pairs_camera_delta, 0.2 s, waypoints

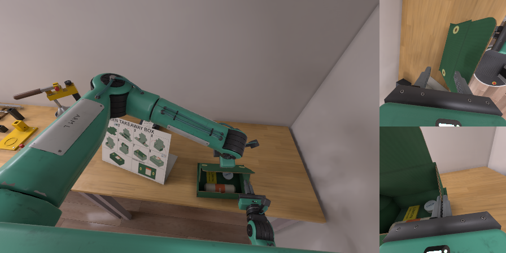R 272 268 745, 7 -57 82, 100 5 -5, 2. L 135 128 663, 3 37 93, 1 93 -37, 60. Base. Camera 1731, 0 -67 -74

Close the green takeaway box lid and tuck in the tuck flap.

R: position x=+0 y=+0 z=+1 rotation rx=-0.3 ry=+0.4 rz=+0.3 grip=-2 | L: position x=+10 y=+24 z=-2 rotation rx=-0.2 ry=+0.1 rz=+0.7 | base forward=+0 left=+0 turn_left=+0.0
